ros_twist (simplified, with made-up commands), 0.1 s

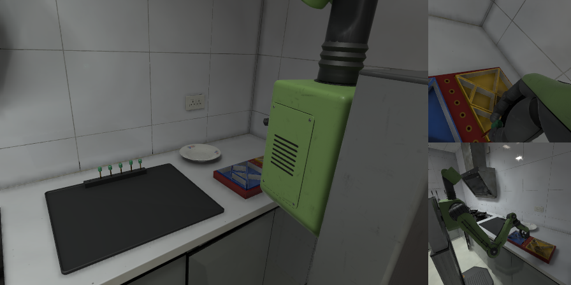R 508 -340 125, 0 0 -100, 69 -72 0, 6, tips 16 36 124, 24 57 125, 7 56 126, -10 43 56. Base. Camera -247 371 550, 83 -43 -36, -45 -89 6

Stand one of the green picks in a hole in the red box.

twist: {linear: {x: -0.009, y: -0.007, z: -0.051}, angular: {x: 0.00, y: 0.00, z: 0.00}}
gripper: {position: 0.000}
thumb: {thumb_x: 0.000, thumb_y: 0.000, thumb_z: 0.000}
index: {index_x: 0.000, index_y: 0.000, index_z: 0.000}
middle: {middle_x: 0.000, middle_y: 0.000, middle_z: 0.000}
ring: {ring_x: 0.000, ring_y: 0.000, ring_z: 0.000}
cmd_vel: {linear: {x: 0.000, y: 0.000}, angular: {z: 0.00}}
